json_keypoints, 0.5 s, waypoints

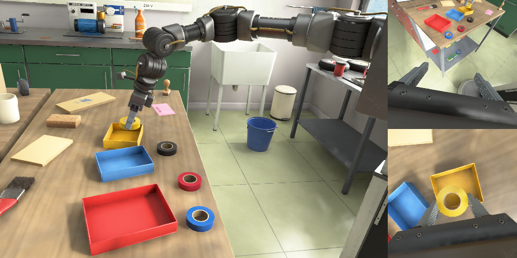R 459 -758 86, 23 -24 -94, -72 -70 0, 67. L 443 81 253, 12 -76 -64, -99 -9 -8, 110. Camera 977 34 535, -65 -62 -45, -71 70 7
{"right": {"points": [431.5, -729.5, 199.4, 490.6, -727.7, 86.2, 428.0, -788.6, 86.3]}, "left": {"points": [428.9, 171.9, 329.4, 378.6, 75.0, 247.6, 507.6, 86.8, 257.5]}}

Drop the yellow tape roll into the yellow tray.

{"right": {"points": [437.2, -757.2, 186.0, 493.3, -760.1, 73.0, 436.9, -813.9, 73.3]}, "left": {"points": [428.7, 172.3, 329.4, 378.4, 75.3, 247.6, 507.5, 87.1, 257.5]}}
